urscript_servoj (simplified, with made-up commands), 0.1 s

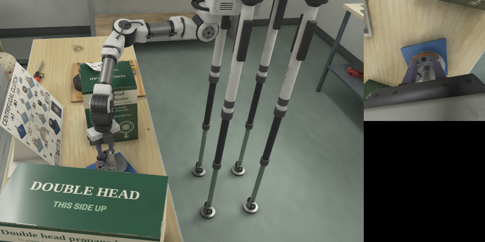R joints -10 95 -109 74 -80 73 142, 671 435 101, 1 0 -100, -86 -51 -1, 36. Torso joints 677. Base. Camera 556 1378 1035, -14 -76 -64, -99 13 6
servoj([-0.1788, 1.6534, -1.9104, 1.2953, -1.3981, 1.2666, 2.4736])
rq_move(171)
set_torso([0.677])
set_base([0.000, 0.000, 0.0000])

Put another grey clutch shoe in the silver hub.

servoj([-0.1820, 1.6455, -1.9131, 1.2894, -1.3999, 1.2626, 2.4690])
rq_move(197)
set_base([0.000, 0.000, 0.0001])
